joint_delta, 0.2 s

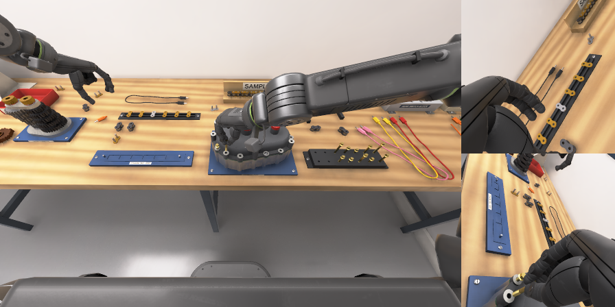R joints 117 36 -112 128 69 -39 53, 421 11 1015, 7 10 -99, 59 80 12, 0, tips 12 34 104, 19 42 104, 5 48 105, -9 36 47, -18 35 43. L joints 111 73 -97 95 98 -65 0, 543 362 1071, 0 -1 -100, -92 39 0, 46, tips 13 -10 104, 20 -69 105, 5 -68 105, -8 -34 55, -18 -33 50. Torso joints 687. Base. Head 0 53. Camera 128 1 1349, 60 0 -80, 0 -100 0

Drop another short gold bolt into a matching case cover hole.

R499499499499506501497500t499509497i499498499m500492497r500500500l500500500 L500500500500500500500501t500500500i500500500m500500500r500500500l500500500
